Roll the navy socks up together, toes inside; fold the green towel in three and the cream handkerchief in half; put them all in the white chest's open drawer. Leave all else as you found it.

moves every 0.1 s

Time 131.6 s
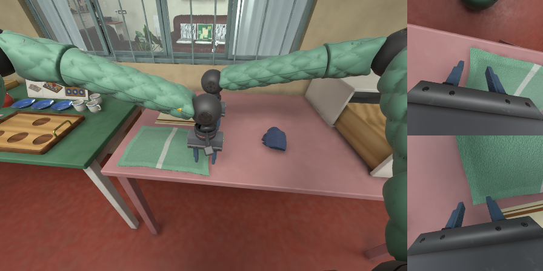C541 R506610391500600500401500514050e622521354 L499610343499600500401499514050e380515338

R499510498 L500510498e502509504
R500504499 L499505499e501506502
R500500499 L500501499e499504501
hold
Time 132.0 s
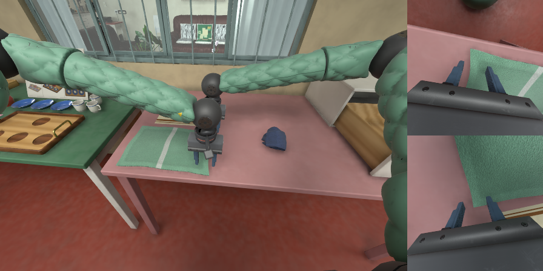C541 R506612391500600500401500514050e622522354 L499612343500600500401500514050e380516339

R499498499
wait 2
R498499499 L498499499
R496499499 L497499499
R496498499 L497499499
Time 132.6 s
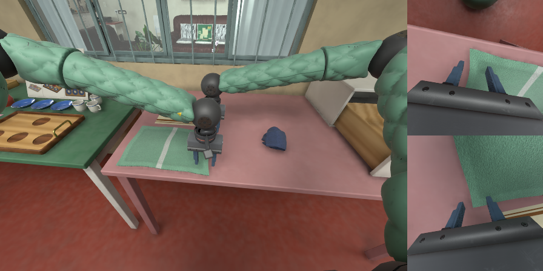C541 R505613391500600500401500514050e621523355 L498612343500600500401499514050e380516339

hold
hold
R499499499 L499499499
R499502498 L499502499
R499506498 L499506499
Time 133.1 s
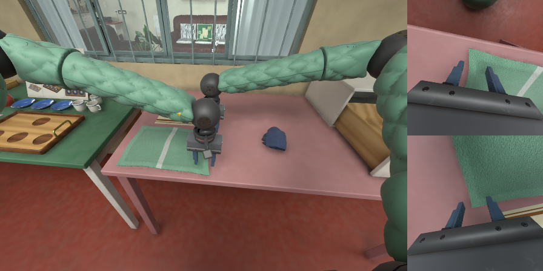C541 R505613391500600500401500514050e621523355 L498613343500600500401499514050e380516338

R498511497 L499511499499501499500
R498513497 L499513499
R497511497 L498511499
R497506498500500499485 L497506499500500500485
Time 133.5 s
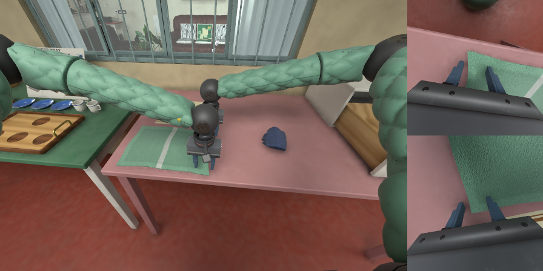C541 R504617390500600500401500514050e620525356 L498617343500600499401500515050e380520339

R496502499 L495502499
R494501500500500500478 L493501499500500500470
R492501500e489502506 L492501500
R492501500500500500490 L492501500500500500490
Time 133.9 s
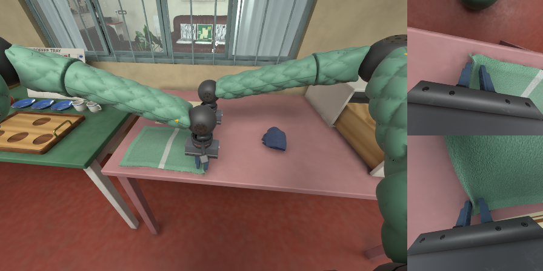C541 R502618391500600500401500514019e618525357 L496618343500600499401500515019e378520339

R492500500500500499490 L491500500500500500490
R493500501500500499495 L492500500500500500495
R493501501500500500495 L493501500500500500495
R495501500 L495500500
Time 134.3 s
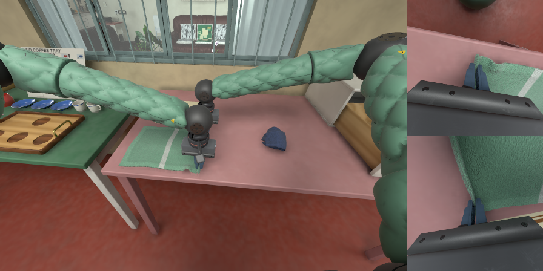C541 R499618391500600500401500514005e615525359 L493618344500600499401500515005e375521337

L497500499
hold
L498501499500500500490
hold
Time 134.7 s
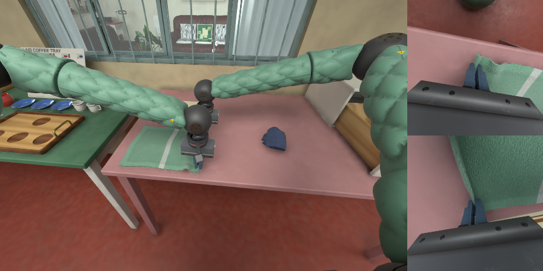C541 R499618391500600500401500514005e615525359 L492618344500600499401500515004e374521337

hold
R494496499499500498500 L495495499500500498500e492500496
R489489500499500496500 L489489500500500497500
R479480502499500494490 L479480501499500494500
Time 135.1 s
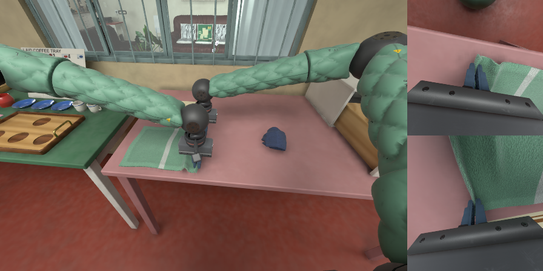C541 R497617391502600499401502514005e611524360 L490617344502600499401502515004e371520335

R472472503499500491500 L472473503499500491500
R464469504499500488500 L464470504498500488500
R459472505499500487500e433481516 L459473504498500487500e438514454
R456484506498500486500e426488516 L456485505498500486500e439522451
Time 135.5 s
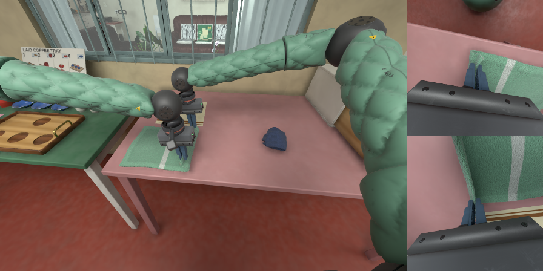C541 R484607393516599497402517514004e592516365 L477607346517599497402517514004e349522320

R456496506498500486500e423498515 L456496506498500486500e444529451
R459512505498500486500e424509514 L459511506498500486500e451537453
R465521505499500487511 L466521505498500487511e462538461
R477522503499500490500 L477523503498500490500
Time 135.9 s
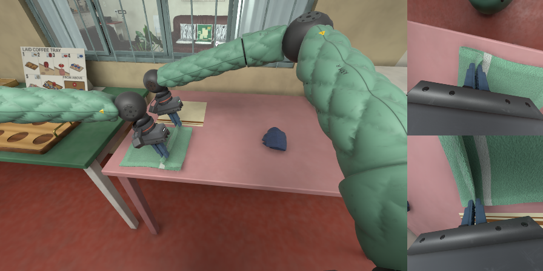C541 R468610396536593494408536513011e564516370 L461610348536593494408536514004e330534300

R486518501499500493519 L486519501499500493526
R495511500500500496500 L495511500500500496500
R499504500 L499504499
hold
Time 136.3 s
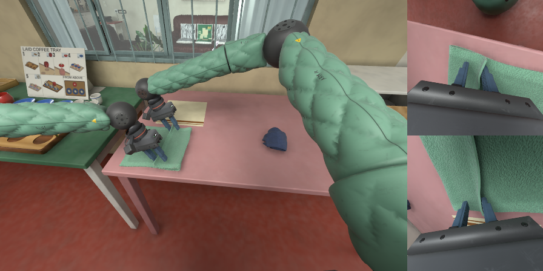C541 R464616396542590494411543513030e555519371 L457616349542590494411543513030e325540294

hold
hold
hold
hold
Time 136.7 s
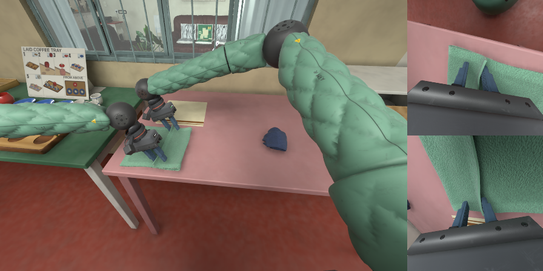C541 R463616396542590494410543513030e555520371 L457616349542590494411543513030e325540294

hold
R502498499 L502498499
R503498499 L503498499
R503499499 L503499500
hold
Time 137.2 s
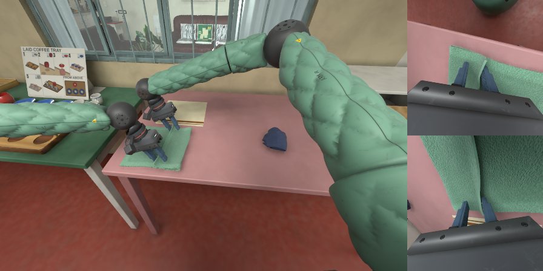C541 R464616396542591494410542513030e556519371 L457616349542590494411543513030e325540295

hold
hold
R499495500 L499495499
R495492500 L495492500
R489487501 L489487501
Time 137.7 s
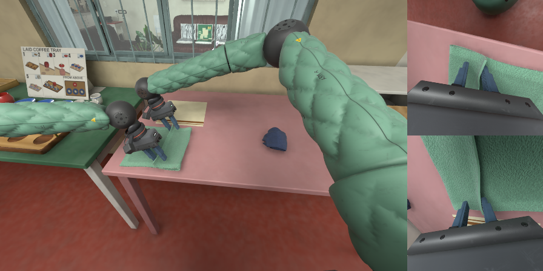C541 R463615396542591494410542513030e555519370 L456614349542590494411543513030e325540294

R483483502500500502500 L483483501500500502500
R473481504501500505500e481501499 L473481503501500505500e492490485
R462482505502500510511e478504499 L462482505501500509511e491487484
R450486507502499515500e477510501 L451487506502500515500e492486482
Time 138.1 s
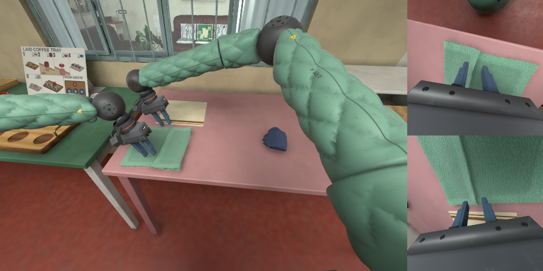C541 R452608398536593495408536513034e549517370 L445608351536593495408537514030e321535287

R444492508503499519516e480518502 L444493507503500519520e494487485
R444500509503500520500e481523503 L443500508503500521500e495490488
R449507508503500520500e483526504 L448506507503500520500e497493492
R461511506503500516500 L460510506502500516500
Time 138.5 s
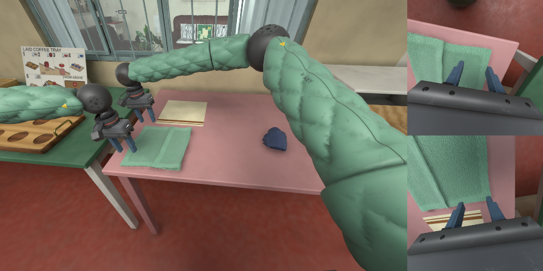C541 R430607402511599498402511514050e543523371 L423608354511599498402511515050e318531280

R474511503502500511500 L473511504501500512500
R487510501501500506500 L487510501501500507500
R496508500 L496508499
R500504499 L500504499
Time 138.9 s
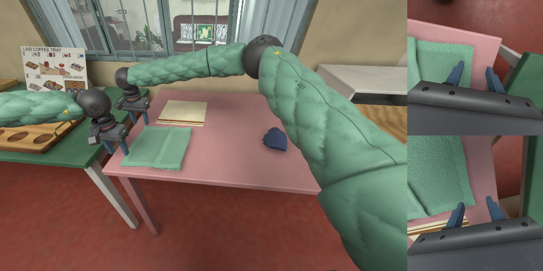C541 R422612403501600500401501514050e542528371 L416612355500600500401500515050e318531279

hold
hold
hold
R504500496500499501500 L505500498500498500500
R506503492500498501500 L508502496500497500500
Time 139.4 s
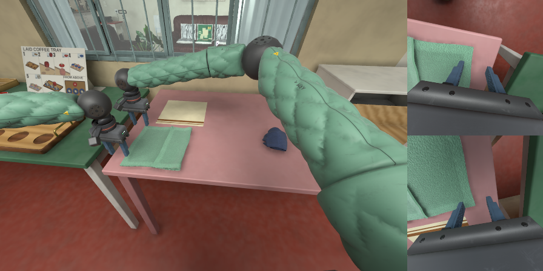C541 R422613402500600500401500513050e543529372 L416613355500600500401500514050e318531280

R507508491500497501500 L510508495500496500500
R505512492 L508512496501497500500
R504513496 L505513498
R503510498500500500488e494510501 L502510499500500500488
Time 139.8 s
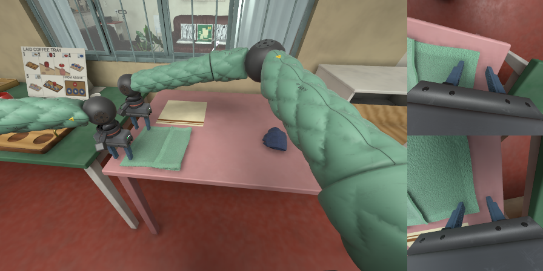C541 R424618400499600500401499511050e545531372 L419617353500600500400500510050e319533282

R504505498 L503506499
R506501498500500500472 L506501499500500501477
R508502498 L508501499
R509501499500500500490 L509501499500500501490e505500510
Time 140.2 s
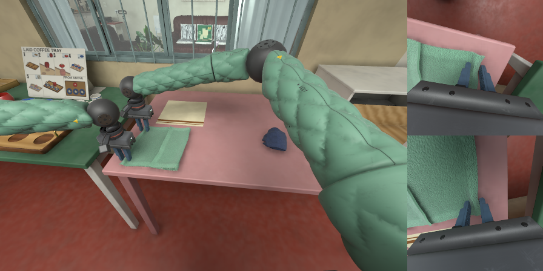C541 R426619400500600500401500511021e546531373 L420619354500600500401500510021e320534284

R509501499500500500490 L509501499500500500490e505499509
R508502499500500501494 L508501498500500500494
R507501498500500500494 L507501498500500500495
R506501499500500500500 L506501498
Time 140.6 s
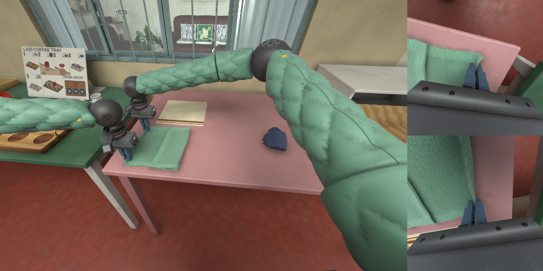C541 R429619399499600500401499511005e549530373 L423619353500600500400500510004e321532287

R504501499
hold
R502501499500500500490 L501501499500500500490
hold
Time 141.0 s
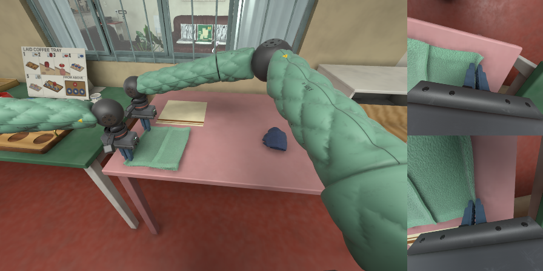C541 R429619399499600500401499511004e550530373 L424619353500600500401500510005e321532287

hold
hold
hold
R505497499500500501500 L505497498500500501500
R510492498500500502500 L509492498500500502500
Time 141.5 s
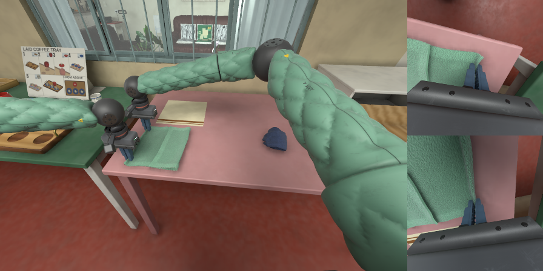C541 R431618399499600500401499511004e551530373 L425618353499600500401499510004e322532287

R517483498500500504500e519495500 L517483498500500504500
R522474497501500506500 L523474497501500506500
R529467496501500508500 L530468495501500508500
R534468495501500509500 L534467494501499509500e531474535
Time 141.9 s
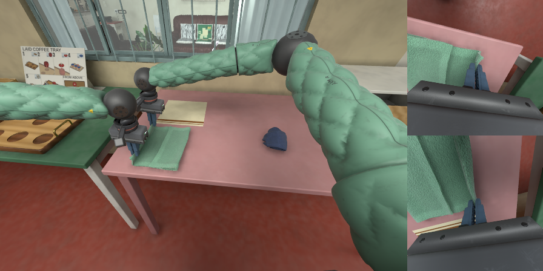C541 R440608398490599502401490511004e564525372 L434608352491600501401490510004e328525296

R538471496501500509500 L537471495501499509500e537471538
R539476495501500510500 L539477496501500510500
R542485495501500510500 L542485495501500511500
R543495495501500510500e557514489 L544494495501500511500
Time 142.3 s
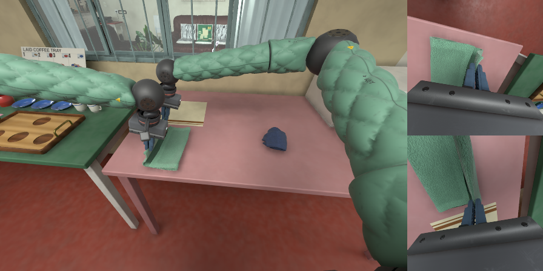C541 R456600396477597503403477510004e587524368 L450600350477597503403476509004e344514312

R542507495500499510500e555519488 L542507495501500510500
R540516495501499511500e552525487 L539517495501500510500
R533524496501500510500 L532523496501500509500
R527526496501501509523 L527526496501500509523
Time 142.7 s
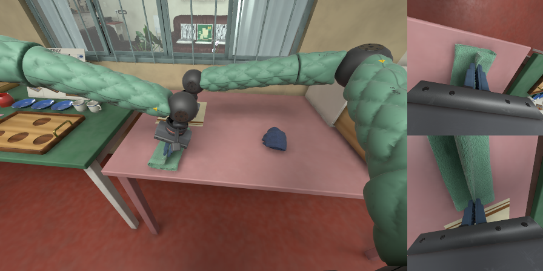C541 R470608395463593504408463510004e609532363 L464608348464593504407463509004e365511329

R517523497500500507500 L518523497501500507500
R510515498501500505526 L511516498501500505521
R504508498501500503500 L504508497
hold
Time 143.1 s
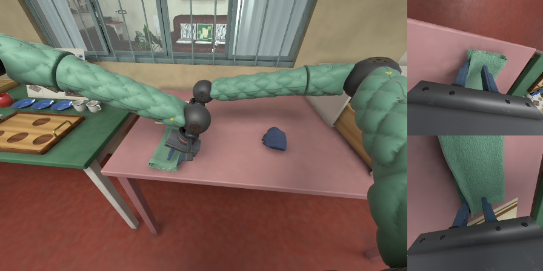C541 R474614394457590505410457509030e617539359 L469614348458590505410457508029e376514336

L499500499
hold
hold
hold
hold
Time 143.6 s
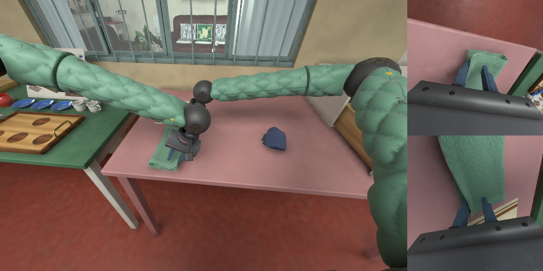C541 R474614394457590505410457509030e617539359 L469614348458591505410458508029e377515336

hold
R498499499 L499498498
R497499499 L497499498
hold
R498498499 L498499499
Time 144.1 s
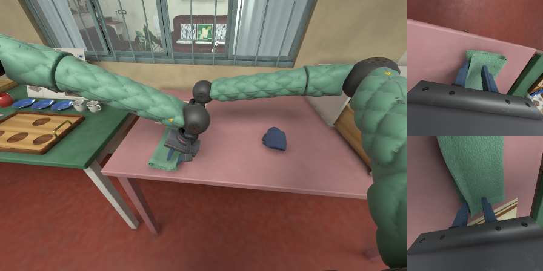C541 R474614394457590505410457509030e617539360 L468614348458591505410458508029e376515336

hold
hold
R502494498 L502495498e503498501
R505489498 L505490498
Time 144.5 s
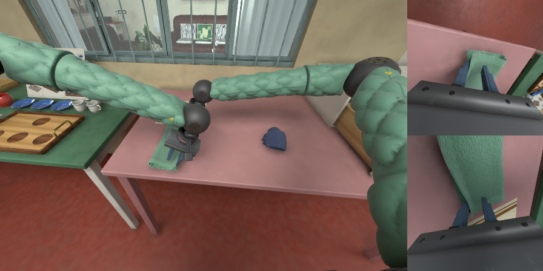C541 R474613394457590505410457509030e617539359 L469613348458591505410458508029e377514336

R510482499500499500500e507495496 L509482499
R513478500500498499500e508492495 L510477502500498500500
R517475505501493498500 L506475511501494498500
R518477512502488497504 L499478521502488497504
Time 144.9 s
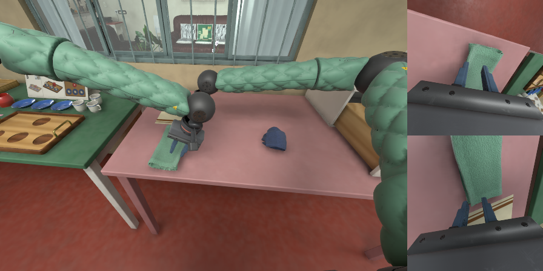C541 R480604396458591503409458503030e621535357 L472604351459591503409459503029e378509336

R519484523504482495500 L487484535504482495500
R518491531505477494510 L478490546505477494509e477507490
R517495535505473493500 L470496553505473493500e474511489
R518497537506471492500 L468498557506471493500e477514491
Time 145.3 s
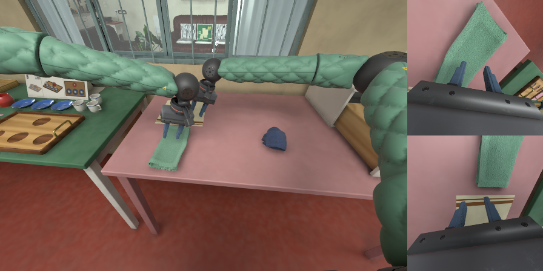C541 R488601409466594496411467470040e621535357 L463601370467594496411467469040e369510331

R517498537506470492500 L468498559507470493500e481517494
R515498535506470492509 L471498560507470493509e488517498
R510499532506470492500 L475499563506471493500e494518502
R506501529507470493511 L479501566506471493510e503520508
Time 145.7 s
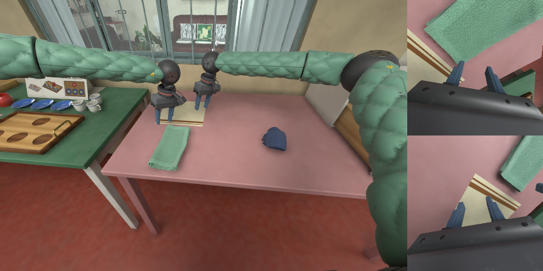C541 R494601423479598492429480433058e614535360 L452601396479598492429479433058e363515328

R501502526507471493500 L484503568507471493500e511519513
R499503524507471492510 L487503570507471493511
R497502522506471492500e468501512 L489503570507472493500
R497504521506472493510e468502512 L490505569507473493510
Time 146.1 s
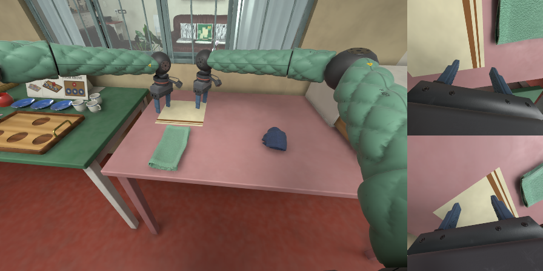C541 R494603432491599494457491410070e604534364 L446603421491599494457490410070e367522332

R498507518505476494500e472503510 L492508561506476494500
R498512515505479494500e475508509 L493512552505479495500
R499515510504485496500 L496516535504486497500
R499517506503491497500 L498517522503491498500
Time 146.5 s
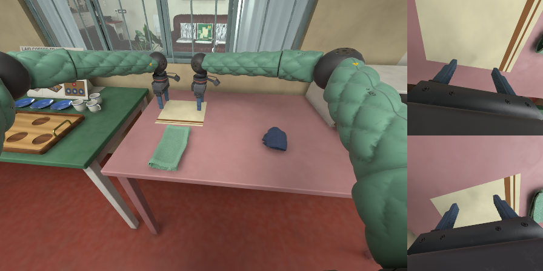C541 R493609439500600499487499401080e597535366 L443609444499600498486498401080e375529338

R500514503501496499500 L500515509502496499500
R500510500 L501510502
R500505498 L501505499
hold
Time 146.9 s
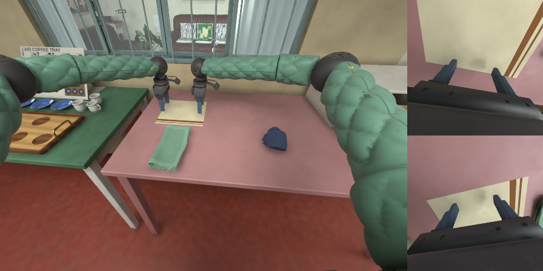C541 R493613439500600500489500401080e596538367 L443613445500600499489499401080e376532339

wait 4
L501498499
R500498499
hold
hold
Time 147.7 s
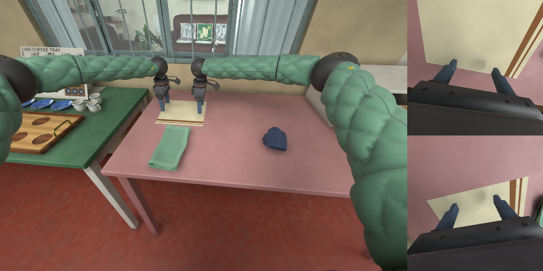C541 R493613440500600500489500401080e596538367 L443613445500600500488500401080e376532339

R501502498 L500502497
R501507497501500500491 L500506496501500500491
R502511497 L500511495
R502512497500500500478 L500512496500499500482
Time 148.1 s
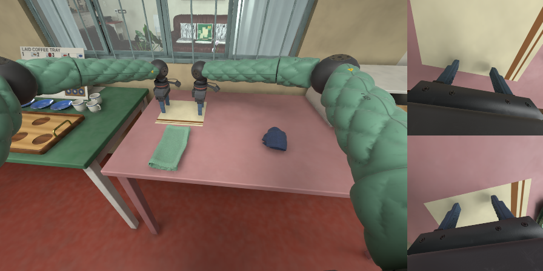C541 R494617439500600501489501401061e597539367 L443617444500600500489500401061e375534339

R501510498e492509503 L499510497
R500507498500500500487 L499506498500500500487
R500502499 L500502498
R501502499500500500490 L501502499500500500490
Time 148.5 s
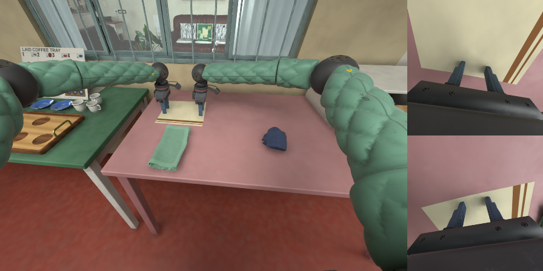C541 R494619439500600500489500401036e597540368 L443619444500600500489500401036e375535340

R501502499500500500490 L501502499500500500490
R502502499500500500496 L501502499500500500495
hold
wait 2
R501501500 L501501499
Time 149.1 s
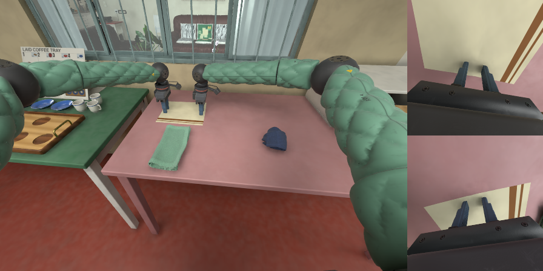C541 R494619439500600500489500401031e597540368 L444619444500600500489500401031e376535340

R501499500 L501499499
R501497499 L501497499
R501494499501500499522 L500494499500500500522
R500490499 L500490499
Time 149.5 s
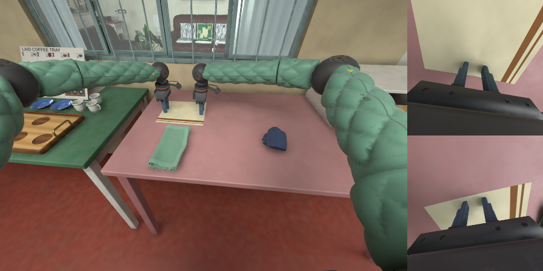C541 R495618439500600500489500401031e597540367 L444618444500600500489500401030e376535339

R499487498500500500540 L500488499501500500540
R500487498500500500538 L500488498500500500540
R500489499500500500523 L499489498500500500540
R500492499 L500491499500500500540
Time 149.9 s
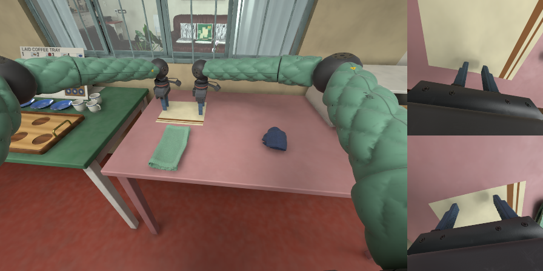C541 R495614439500600501489501401080e598538367 L444614444500600500489500401030e375533339

R500495499 L500494499500500500540
R500496499 L500497499500500500530
hold
hold
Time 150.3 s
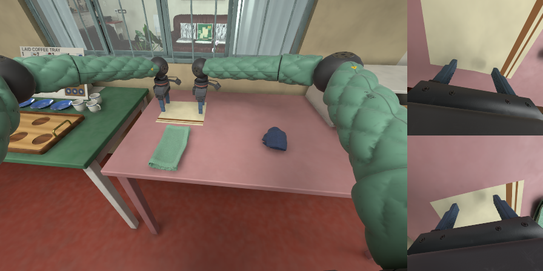C541 R495613439500600500489500401080e598537367 L444613444500600500489500401079e375532339

hold
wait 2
R499503499 L499502499
R498507499500500500491 L498506499500500499491
R498512499 L498511499e508512506
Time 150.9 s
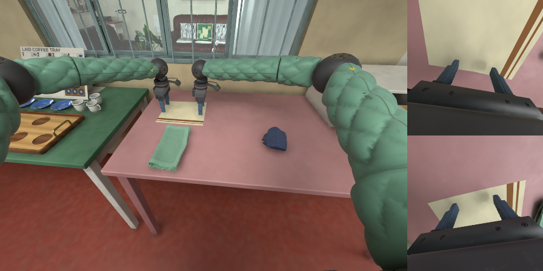C541 R494615439500600500489500401080e597538367 L444614444500600500489500401071e375533339

R498512499500500501478 L498512500500500500486
R499510498 L499510499500500500500
R500507498500500500487e490508504 L500507499500500500487
R500503499 L500502499
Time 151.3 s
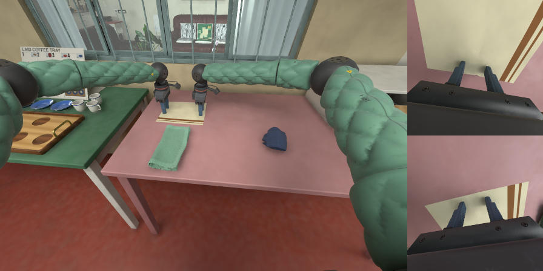C541 R494619439500600500489500401045e597541367 L443619444500600500489500401044e375535339

R501502499500500500490 L501502499500500500490
R501502499500500500490 L501502499500500500490
R502502499500500500496 L502502499500500500496
hold
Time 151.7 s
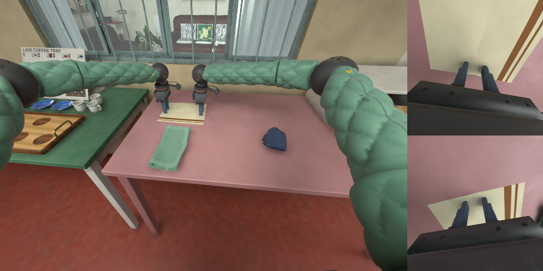C541 R494620439500600500489500401031e597541368 L444619444500600500489500401031e376535340

hold
hold
R500498499 L500497499
R501494499 L498493499
R508491498 L492490500
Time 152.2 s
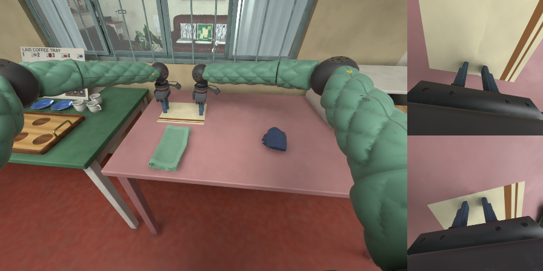C541 R494619439500600500489500401031e597540367 L443619444500600500489500401031e376535339

R517490496500500499484 L485490500500500501484
R522494495500500498500 L480494500500500502500
R521500496500500498469e506502498 L479500501501500502469
R515505498 L484505501
